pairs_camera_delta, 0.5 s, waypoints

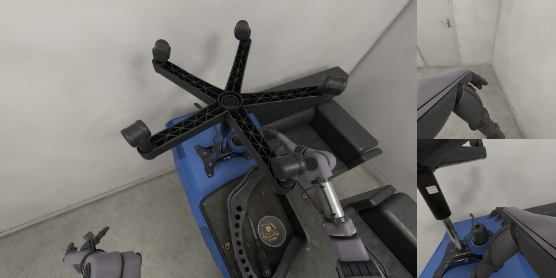R 231 34 752, -75 28 60, -1 -91 42, 96, tips 15 -29 113, 28 123 112, 5 125 112, -18 123 110, -43 115 93. L -417 350 613, -25 -9 96, 87 -45 18, 96, tips 15 12 123, 26 -105 124, 5 -106 125, -16 -106 122, -40 -102 103. Base. Head -8 59. Camera 1701, 0 -51 -86

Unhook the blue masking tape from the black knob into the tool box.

R: position x=-15 y=-55 z=+87 rotation rx=-5.0 ry=+2.0 rz=-2.0 thumb thumb_x=+0 thumb_y=-1 thumb_z=+0 index index_x=+0 index_y=+0 index_z=+1 middle middle_x=+0 middle_y=-1 middle_z=+2 ring ring_x=+0 ring_y=+1 ring_z=-1 little little_x=+0 little_y=+2 little_z=-3 | L: position x=+0 y=+0 z=+0 rotation rx=+0.0 ry=+0.1 rz=+0.0 | base forward=+0 left=+0 turn_left=+0.0
